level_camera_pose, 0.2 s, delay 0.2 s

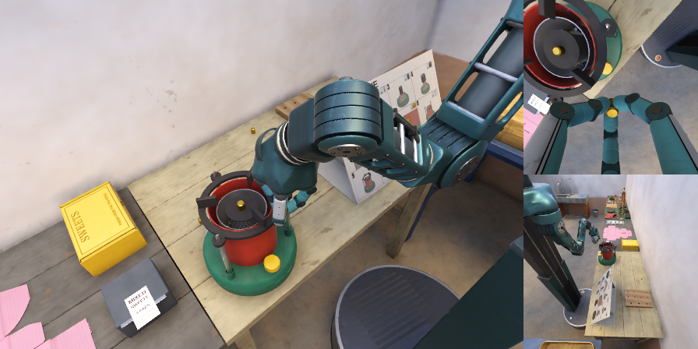R -1 418 318, -8 100 6, 74 10 -67, 7, tips 0 -10 151, 10 6 152, -12 7 152. Base. Camera 707, -6 72 69, 100 9 0
R500604330492600506574510433007t500500500i500500500m500500500 B500500500

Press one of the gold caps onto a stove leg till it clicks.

R500605329492600506574510433051t498531477i453479447m548474438 B412509384
